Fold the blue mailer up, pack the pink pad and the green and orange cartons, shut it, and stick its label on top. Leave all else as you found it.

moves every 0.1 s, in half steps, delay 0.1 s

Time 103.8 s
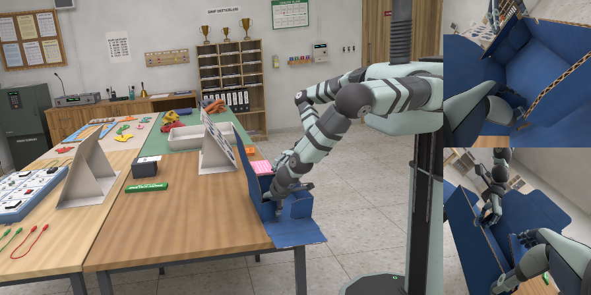C516 R552619568460587472429452449081t513488603i520591603m503590605r490590602e592563659 L534637520498600503540504408007t514463601i516432606m502456605r489447601e584539472

Ri498497501
Rt498503501i498497501
R499502497501500498500t498503501
R497508494508498489500
R494514490518496475500t497503501
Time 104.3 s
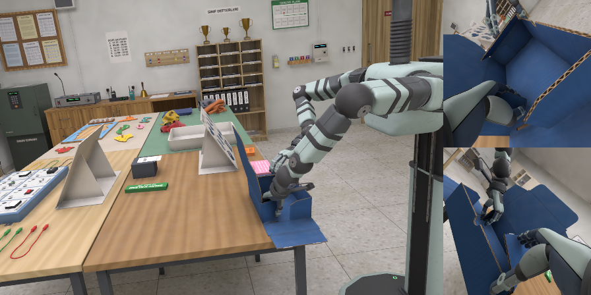C516 R551619568464590475427456448081t514488603i518590604m503590605r490590602e591560659 L534637520498600503540504408007t514463601i516432606m502456605r489447601e584539472

R491518491523496469500t498503501
R491520495524498468500
R490524497525502466500
R491526500525506466500t499503501i500501500
R492526502523512469500m500499501
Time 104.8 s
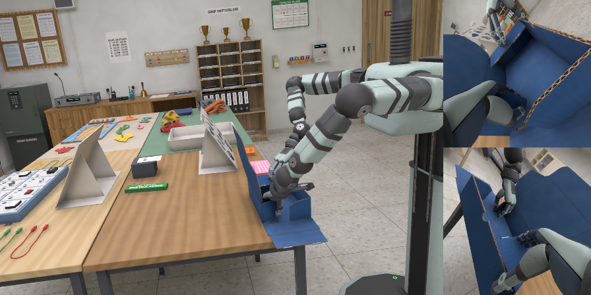C516 R550624567488599491420485441081t512490603i517587604m503590605r490590602e581547650 L535637520498600503540504408007t514463601i516432606m502456605r489447601e584539472

R494524506520520472500i500502500
R502524508518516471500
R511524508517508473500r499498501e483502464
R518520514512490482500r498496502
R520512518504472493500r498495502
